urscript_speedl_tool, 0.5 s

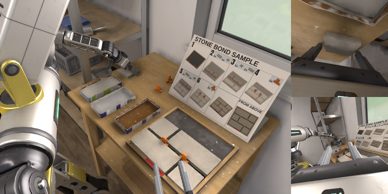R 58 502 302, -15 -16 98, 99 0 15, 52. L -94 701 1029, 41 82 40, -71 0 71, 106. Base. Camera 726, 0 66 75, 100 0 0

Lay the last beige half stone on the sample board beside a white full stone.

speedl(in_tool([0.000, 0.000, 0.000, 0.00, 0.00, 0.00]), a=5) # right
rq_move(134) # right
speedl(in_tool([0.000, 0.000, 0.000, 0.00, 0.00, 0.00]), a=5) # left
rq_move(80) # left
set_base([0.000, 0.000, 0.000])
